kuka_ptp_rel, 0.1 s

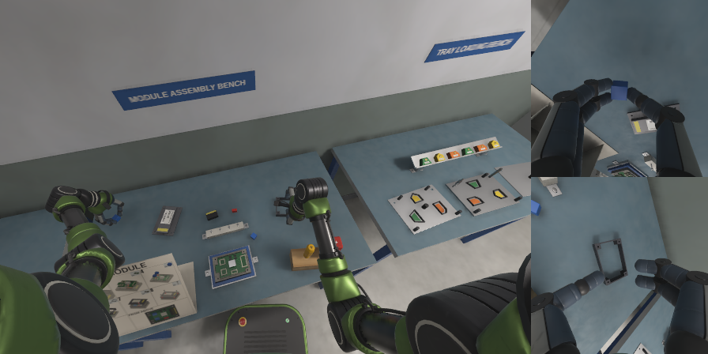R joints -11 0 108 14 -109 17, 521 -101 190, 58 16 -80, 81 -16 56, 38, tips 0 -28 129, 12 27 131, -12 27 131. L joints 48 35 46 35 -76 95, 515 628 111, -7 4 -100, 87 -49 -9, 17, tips 0 17 145, 12 -18 146, -12 -16 147. Torso joints 823. Base. Camera 107 1 968, 58 -1 -82, -2 -100 0

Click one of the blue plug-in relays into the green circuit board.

R: GRIP(37.6)
L: PTP_REL {A1 -1.13, A2 -3.37, A3 5.94, A4 -0.18, A5 -2.36, A6 1.18}
L: GRIP(2.7)
